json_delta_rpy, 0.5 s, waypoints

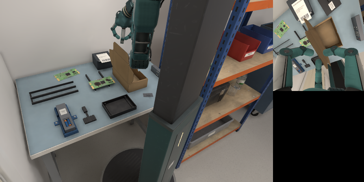R 361 -170 1102, 12 0 -99, -96 -24 -12, 28, tips 0 -23 136, 20 11 136, -19 11 136. Base. Camera -324 528 1555, 48 -61 -64, -75 -66 7

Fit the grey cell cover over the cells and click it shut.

{"arm": {"position": {"x": -91.4, "y": -58.3, "z": -75.7}, "rotation": {"roll": 0.9, "pitch": 6.1, "yaw": -16.3}, "thumb": {"thumb_x": 0.0, "thumb_y": -0.3, "thumb_z": 0.6}, "index": {"index_x": -0.3, "index_y": 0.0, "index_z": -0.2}, "middle": {"middle_x": 0.0, "middle_y": 0.3, "middle_z": -0.1}}, "base": {"forward": -0.2, "left": 0.0, "turn_left": 0.0}}
